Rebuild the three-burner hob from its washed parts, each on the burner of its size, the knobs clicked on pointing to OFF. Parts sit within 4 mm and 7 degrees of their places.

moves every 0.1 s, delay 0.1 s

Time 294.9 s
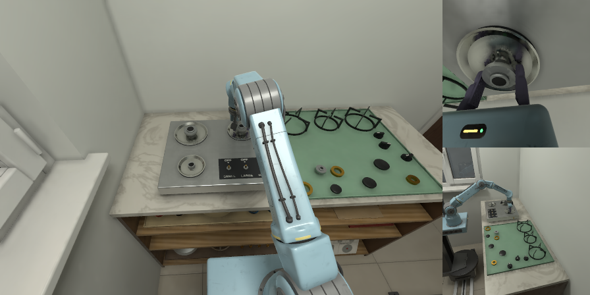C546 R517651422500600500400500495056e523566349

hold
R500493500
R499481500
R504475497
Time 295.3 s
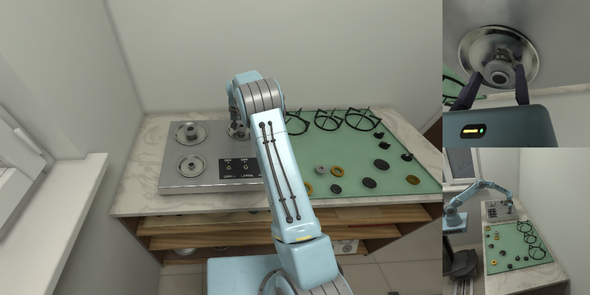C546 R517649422500600500400500495062e523566348

R514478491
R528485483500500500491
R540491477
R547497473
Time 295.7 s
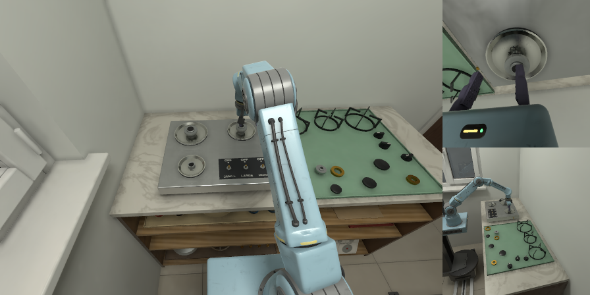C546 R526640417500600500400500495058e526558344

R549501472
R547503472
R547505473
R547506473
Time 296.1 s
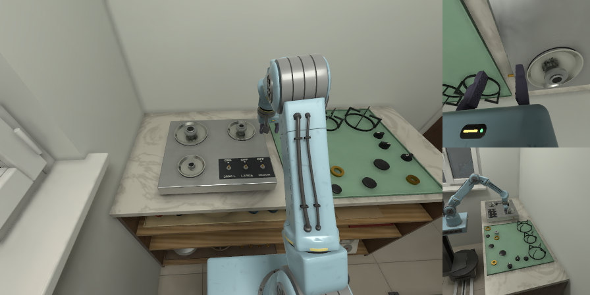C546 R547641405500600500400500495053e537548337

R547507472
R547508472e522492492
R547509473e523494493
R546510473500500501500e525496494
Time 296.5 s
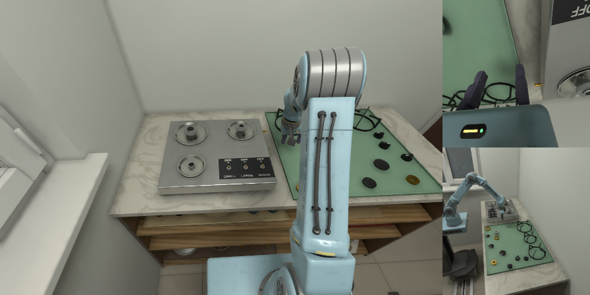C546 R568645393500600500400500495053e547543333

R547510472
R546511473
R544513475
R536513479
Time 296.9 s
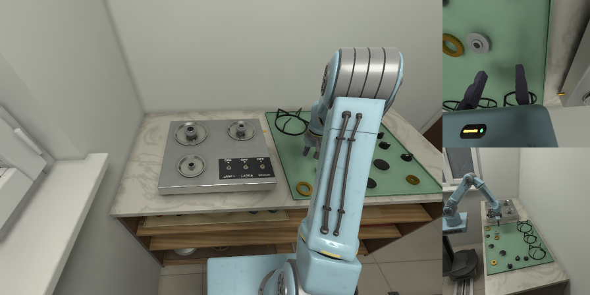C546 R591650380500600500400500495053e562542329

R526512485
R514509492
R506504497
hold
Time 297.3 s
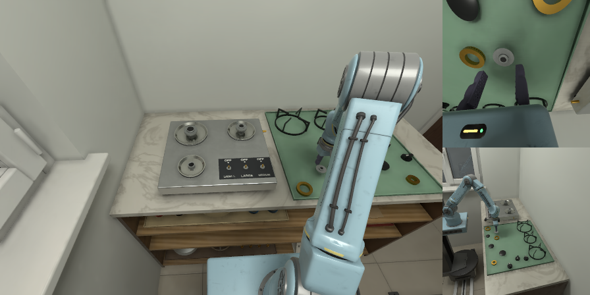C546 R598654375500600500400500495053e567543329

hold
R499500500
R499504500
R500512500
R501520500
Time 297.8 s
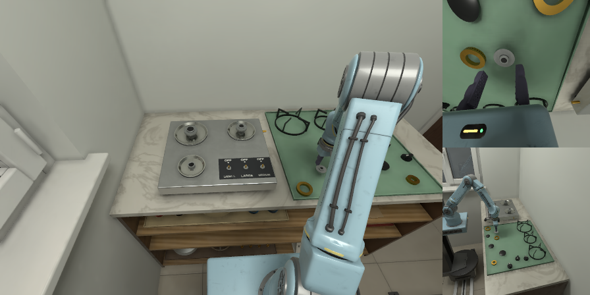C546 R598655375500600500400500495053e568545331

R500525500
R500523500
R500518500
R501511500500500500460
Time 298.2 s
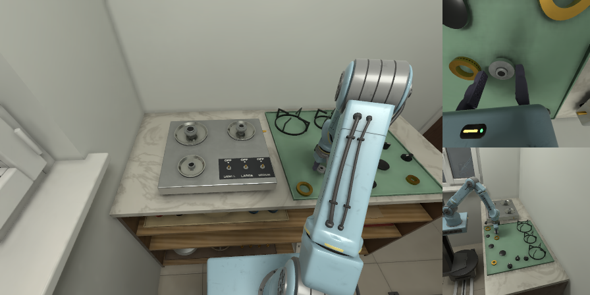C546 R598664375500600500400500495053e570549334

R502504500500500500460
R502501501500500500460
R501500500500500500460
R500500500500500500490
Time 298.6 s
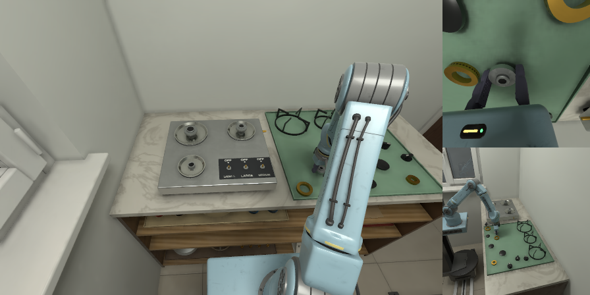C546 R599667376500600500400500495041e571551336

R500500500500500500490
R500500500500500500490
hold
hold
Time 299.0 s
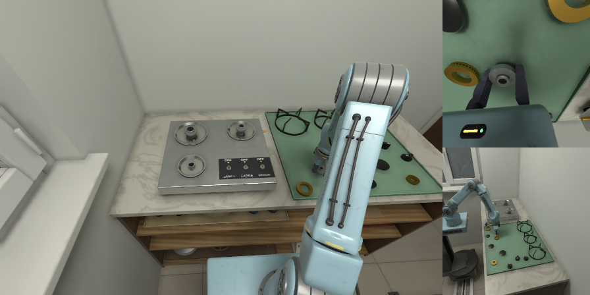C546 R599667375500600500400500495040e571551336

hold
R500494500
R498487500
R492480500
R483475500
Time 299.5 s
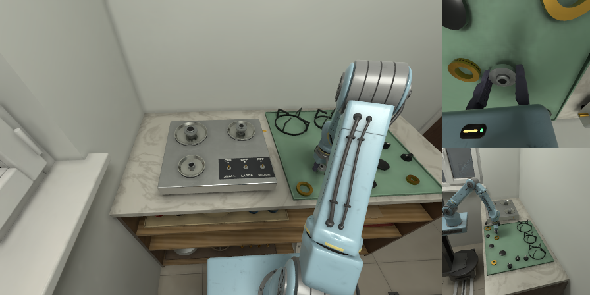C546 R598664375500600500400500495040e570549335

R470474499
R458475498
R452479498
R450482498
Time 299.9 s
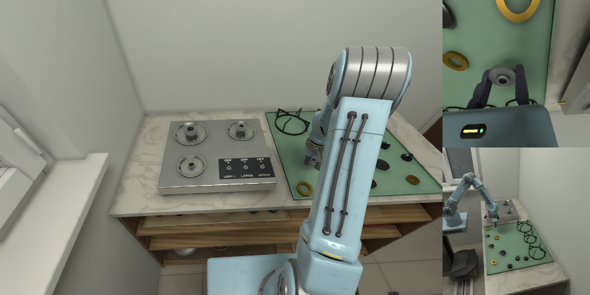C546 R584653375500600500400500495040e560541328

R449485498
R448486498
R448488498
R448489498
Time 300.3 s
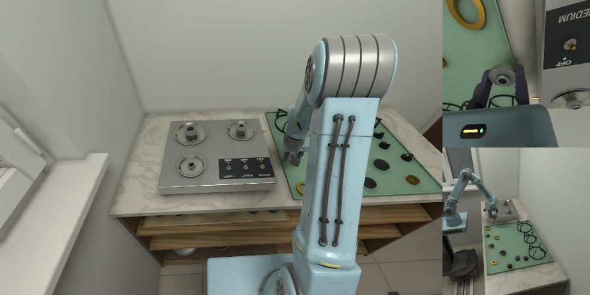C546 R561646374500600500400500495040e547535322

R448490499500500499500
R448491499
R448492499
R448492498
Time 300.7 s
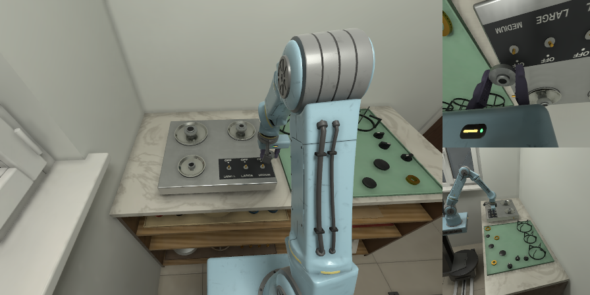C546 R538642373501600500400501495040e535533317

R448493498
R447494498e474502493
R447496499e473504494
R447496498
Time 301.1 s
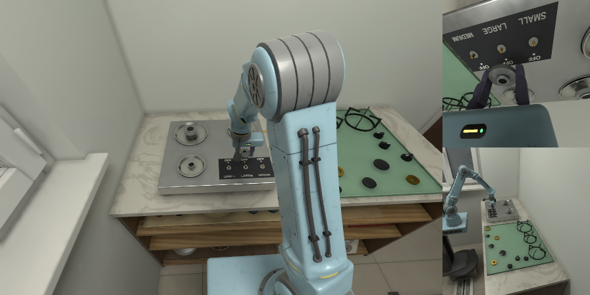C546 R514639372500600500400500495040e524532313

R447496498
R447497499
R447500499
R448501498
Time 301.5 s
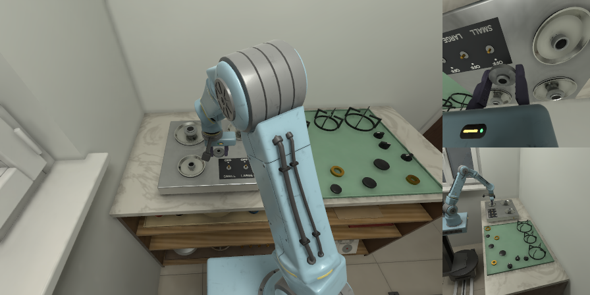C546 R488637371500600500400500495040e511536312

R450504498
R454506499
R467510499
R480511499
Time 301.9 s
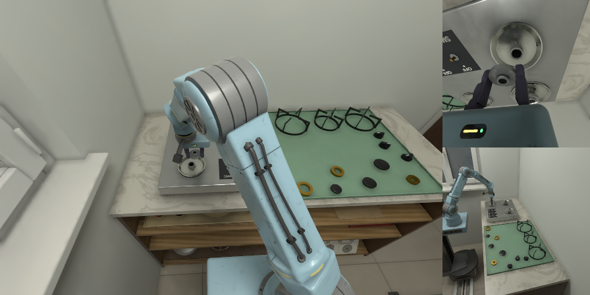C546 R470639371500600500400500495040e503540312

R491507500
hold
hold
hold
R501508500
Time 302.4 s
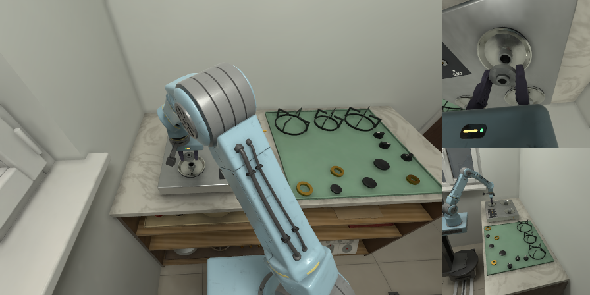C546 R466642371500600500400500495040e499543313

R501516500
R501517500
R501513500
R500511500
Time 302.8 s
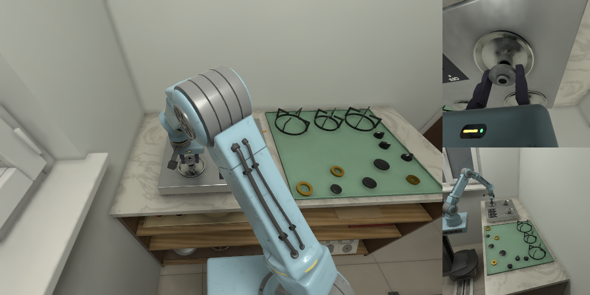C546 R467647371500600500400500495040e498545315

R500510500
R500506500
hold
hold
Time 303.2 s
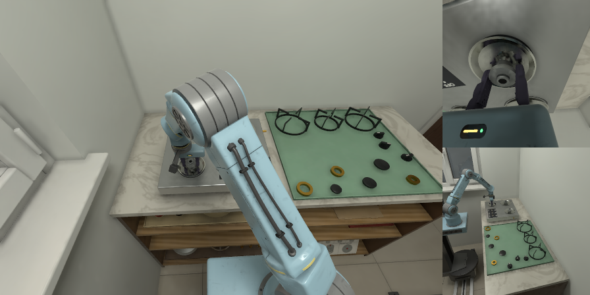C546 R467651371500600500400500495040e497547317

R500500500500500500512
hold
hold
hold
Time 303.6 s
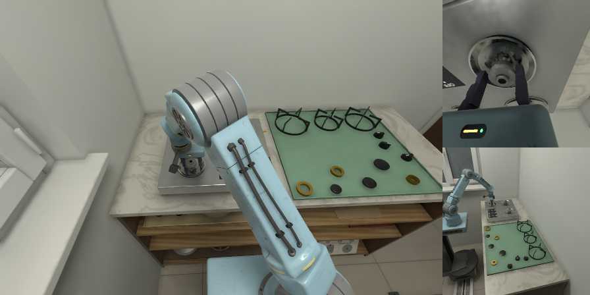C546 R467651371500600500400500495052e496547317

R499493500
R498481500
R504474499
R516477498500501500500
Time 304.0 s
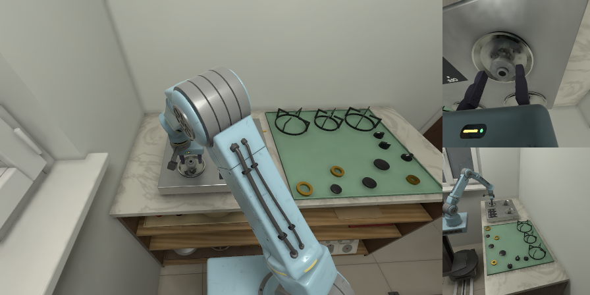C546 R466646371500600500400500495052e497545315

R530483497500504500518
R543488495500506500500
R551493494500507500500
R554496494500507500500
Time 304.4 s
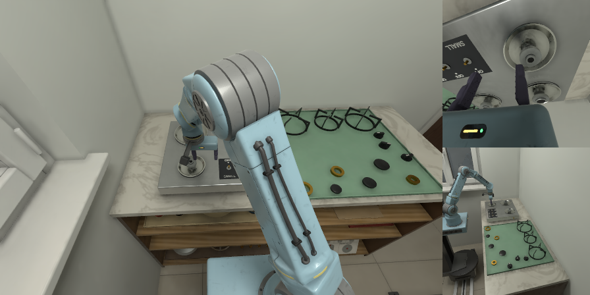C546 R481639369500600500400500501070e506538311

R553498494500507500500
R552499494500508500500
R553501494499508500500
R553503494499508499500
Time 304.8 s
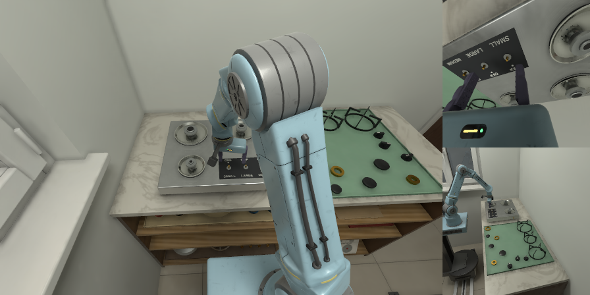C546 R505638366499600500401499513070e517532309

R553504494500508499500e517494499
R552504494500508500500
R552505494500508500500
R553507494500508500500
